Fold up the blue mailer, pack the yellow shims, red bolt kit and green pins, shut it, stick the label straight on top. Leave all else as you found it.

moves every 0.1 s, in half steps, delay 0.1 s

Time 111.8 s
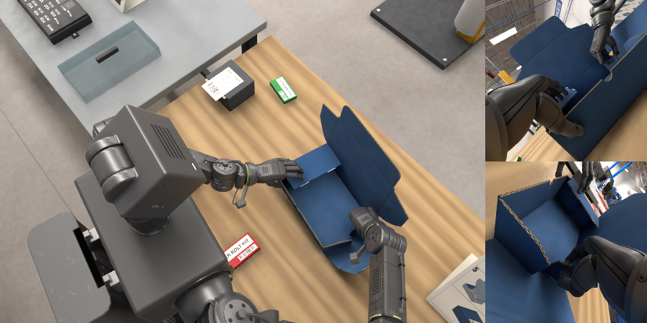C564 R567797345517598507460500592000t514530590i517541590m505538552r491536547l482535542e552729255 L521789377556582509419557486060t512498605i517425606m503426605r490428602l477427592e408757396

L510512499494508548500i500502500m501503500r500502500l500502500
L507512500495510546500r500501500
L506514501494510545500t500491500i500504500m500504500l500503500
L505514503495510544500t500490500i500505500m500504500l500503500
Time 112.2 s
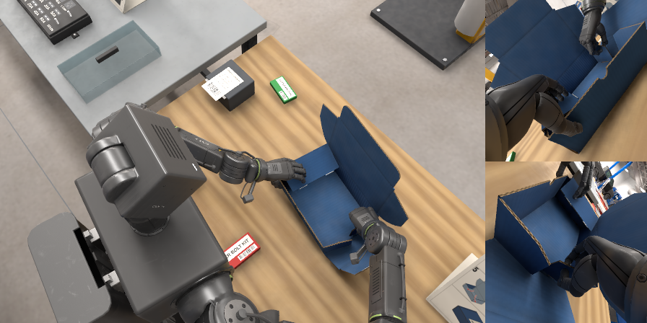C564 R567797345517598507460500592000t514530590i517541590m505538552r491536547l482535542e552729255 L521791376534594505407534487054t513495605i517427606m503429605r490428602l477429592e418753406

L506512506495510544500t500489500i500505500m500504500l500503500
L506512506495510539500t500488499i500506500m500505500l500504500
L506512506497510536500t500487498i500507499m500506499l500505500
L504516505497510528500t500486497i500508499m500507499r499502500l500506500
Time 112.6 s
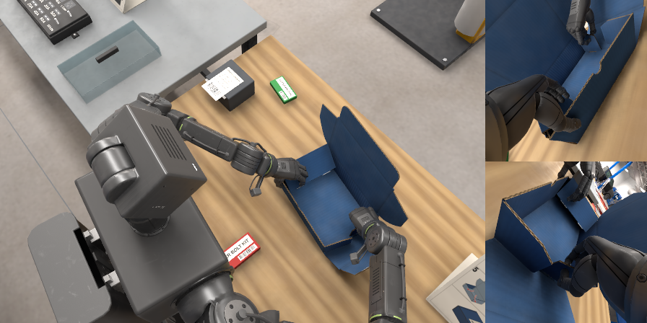C564 R567797345517598507460500592000t514530590i517541590m505538551r491536547l482535542e552729255 L521793376510599501401510491042t514487605i517432606m503434605r490428602l477432592e428750411

R498518499 L505518508498510522500t500485497i500508499m500507499r499502500l499508500
L503518507498510515500t500485497i500507499m500506500r500502500l499508500
L503514507499506509500t500485497i500506499m500505500r500503500l498508500
L504508505t500486497i500506499m500505500l498507500
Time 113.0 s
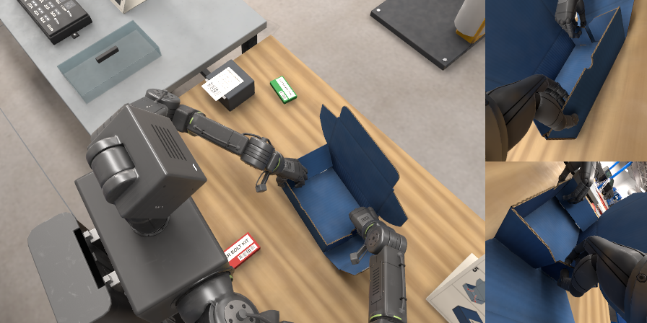C564 R567797345516598507460500592000t514530590i517541590m505538551r491536547l482535542e552729255 L521795377496600500400496497024t514479603i517442604m503442604r489430602l479436591e433748413

Lt499491498i500502500m500503500l498507500
Lt499495499i500498500m500501500
Lt499498500i500496501m500499501
Lt499499500i500495501m500498501l498504500
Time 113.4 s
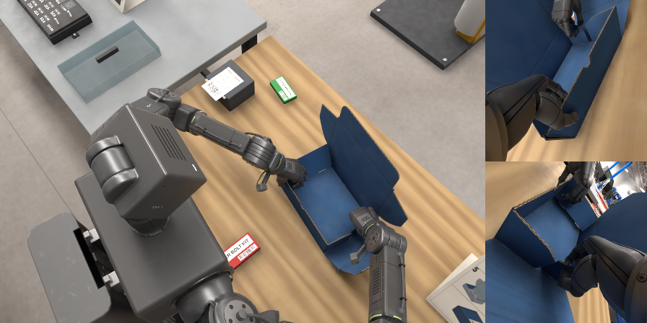C564 R567797345516598507460500592000t514530590i517541590m505538551r491536547l482535542e552729255 L521795377494600500400494499019t515478604i517446604m503446604r489433602l479440591e434748413

L500506507500502500500t498505501i500492502m500492502r500497501l498499501
L496506507501504498500t498515501i500484501m500483501r500491501l497487501
L493506508501506498500t498520500i500480500m500479500r500488500l496480499
L491504506501506498500t499518500m500483500l497484498
